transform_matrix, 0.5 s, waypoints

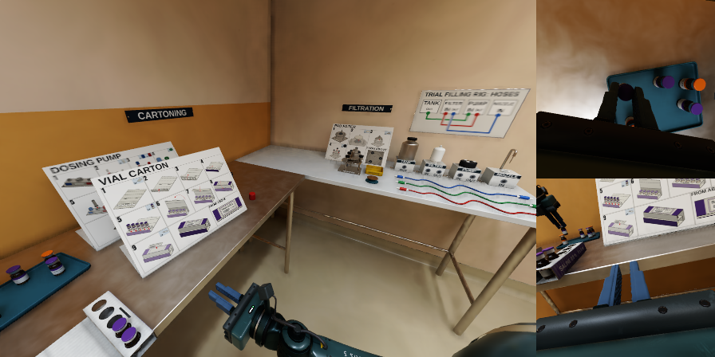R 435 5 13, 74 67 1, 67 -74 0, 14. L 564 550 93, 35 21 -91, 54 -84 1, 21. Base. Camera 117 -28 460, 87 -28 -41, -31 -95 0
right matrix: -0.010 0.670 0.743 0.435 -0.004 -0.743 0.670 0.005 1.000 0.004 0.010 0.013; gripper: 0.014
left matrix: 0.767 0.536 0.353 0.564 0.492 -0.844 0.214 0.550 0.412 0.009 -0.911 0.093; gripper: 0.021
base: 0.000 0.000 0.000

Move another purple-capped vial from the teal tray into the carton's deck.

right matrix: -0.010 0.670 0.743 0.435 -0.004 -0.743 0.670 0.005 1.000 0.003 0.010 0.013
left matrix: 0.765 0.543 0.345 0.529 0.496 -0.840 0.221 0.465 0.410 0.003 -0.912 0.119; gripper: 0.018
